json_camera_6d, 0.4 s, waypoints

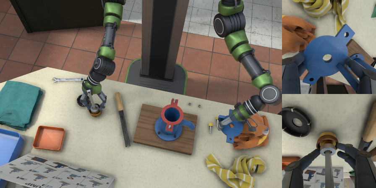R -225 62 1342, 3 81 59, 100 -5 1, 42, tips 0 -31 145, 12 28 146, -12 28 146. L 379 137 1189, -19 53 83, -92 19 -34, 66, tips 0 43 143, 12 -41 145, -12 -39 145. Camera 1277, 1 -46 -89
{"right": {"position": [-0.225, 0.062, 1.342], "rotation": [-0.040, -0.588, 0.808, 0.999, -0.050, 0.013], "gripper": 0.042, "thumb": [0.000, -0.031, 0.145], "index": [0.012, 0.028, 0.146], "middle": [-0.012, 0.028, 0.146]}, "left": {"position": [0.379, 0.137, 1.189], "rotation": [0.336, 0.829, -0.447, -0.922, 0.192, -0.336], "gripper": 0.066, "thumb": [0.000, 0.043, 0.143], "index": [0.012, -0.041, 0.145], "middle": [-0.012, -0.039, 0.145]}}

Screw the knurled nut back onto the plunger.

{"right": {"position": [-0.226, 0.061, 1.340], "rotation": [-0.434, -0.471, 0.768, 0.872, -0.434, 0.227], "gripper": 0.041, "thumb": [0.000, -0.033, 0.146], "index": [0.012, 0.025, 0.147], "middle": [-0.012, 0.025, 0.147]}, "left": {"position": [0.380, 0.137, 1.187], "rotation": [0.331, 0.828, -0.453, -0.925, 0.189, -0.329], "gripper": 0.051, "thumb": [0.000, 0.014, 0.137], "index": [0.012, -0.021, 0.143], "middle": [-0.012, -0.024, 0.144]}}
